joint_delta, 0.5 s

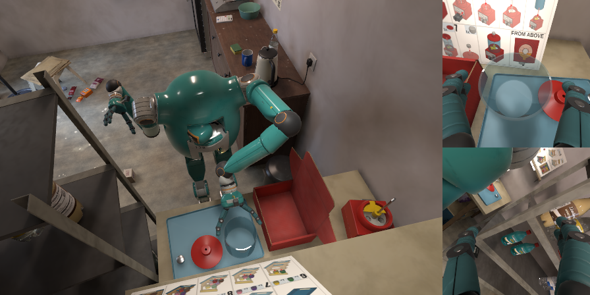R joints -13 5 144 138 147 -115 10, 1 -375 301, 97 5 -22, 22 -47 86, 126, tips 0 -75 146, 12 74 147, -12 74 147. L joints 116 33 -113 112 -141 72 36, 545 21 155, 81 0 -59, 1 -100 1, 126, tips 0 85 139, 12 -84 141, -12 -84 141. Torso joints 472. Base. Camera 849 -73 1132, -58 11 -81, 26 97 -6

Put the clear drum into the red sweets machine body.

R500500500500499499500500t500500500i500500500m500500500 L468483491465472489503500t500500500i500500500m500500500 B500500500
